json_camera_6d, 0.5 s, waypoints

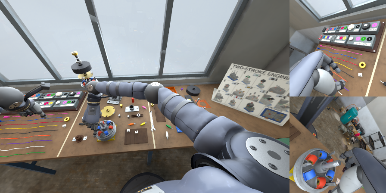R -273 167 557, -21 70 68, 9 71 -70, 71, tips 15 -12 123, 15 105 124, 6 43 74, -10 41 66, -22 39 60. L -527 94 499, 0 71 70, 83 39 -39, 10, tips 15 -29 124, 16 -64 125, 6 -43 74, -10 -40 66, -21 -39 59. Base. Head -24 45. Camera 1392, 0 -71 -71
{"right": {"position": [-0.273, 0.167, 0.557], "rotation": [0.974, 0.085, 0.211, 0.090, 0.708, -0.701], "gripper": 0.071, "thumb": [0.015, -0.012, 0.123], "index": [0.015, 0.105, 0.124], "middle": [0.006, 0.043, 0.074], "ring": [-0.010, 0.041, 0.066], "little": [-0.022, 0.039, 0.060]}, "left": {"position": [-0.527, 0.094, 0.499], "rotation": [0.551, -0.588, 0.592, 0.835, 0.389, -0.390], "gripper": 0.010, "thumb": [0.015, -0.029, 0.124], "index": [0.016, -0.064, 0.125], "middle": [0.006, -0.043, 0.074], "ring": [-0.010, -0.040, 0.066], "little": [-0.021, -0.039, 0.059]}, "base": [0.000, 0.000, 0.000], "head": [-0.420, 0.785]}

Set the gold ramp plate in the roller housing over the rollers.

{"right": {"position": [-0.273, 0.133, 0.545], "rotation": [0.943, 0.287, -0.167, -0.319, 0.647, -0.692], "gripper": 0.037, "thumb": [0.016, 0.013, 0.111], "index": [0.015, 0.083, 0.114], "middle": [0.006, 0.043, 0.074], "ring": [-0.010, 0.041, 0.065], "little": [-0.021, 0.039, 0.060]}, "left": {"position": [-0.527, 0.094, 0.499], "rotation": [0.539, -0.597, 0.595, 0.843, 0.382, -0.379], "gripper": 0.010, "thumb": [0.016, -0.029, 0.124], "index": [0.015, -0.064, 0.125], "middle": [0.006, -0.043, 0.074], "ring": [-0.010, -0.040, 0.066], "little": [-0.021, -0.039, 0.059]}, "base": [0.000, 0.000, 0.000], "head": [-0.419, 0.785]}
